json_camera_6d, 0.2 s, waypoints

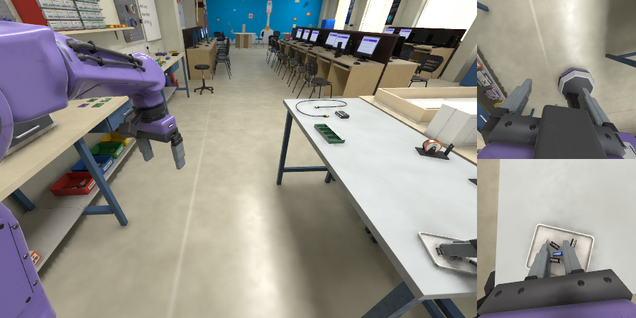R 544 223 479, -8 41 91, 99 -10 13, 27. L -203 0 521, 0 81 58, 94 20 -28, 94. Base. Camera 488, 0 -81 -58
{"right": {"position": [0.544, 0.223, 0.479], "rotation": [-0.146, -0.904, 0.401, 0.986, -0.101, 0.131], "gripper": 0.027}, "left": {"position": [-0.203, 0.000, 0.521], "rotation": [0.343, -0.549, 0.762, 0.939, 0.200, -0.278], "gripper": 0.094}, "base": [0.000, 0.000, 0.000]}

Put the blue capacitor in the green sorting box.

{"right": {"position": [0.543, 0.224, 0.478], "rotation": [-0.145, -0.905, 0.400, 0.986, -0.100, 0.131], "gripper": 0.014}, "left": {"position": [-0.203, 0.000, 0.521], "rotation": [0.343, -0.550, 0.762, 0.939, 0.201, -0.278], "gripper": 0.094}, "base": [0.000, 0.000, 0.001]}
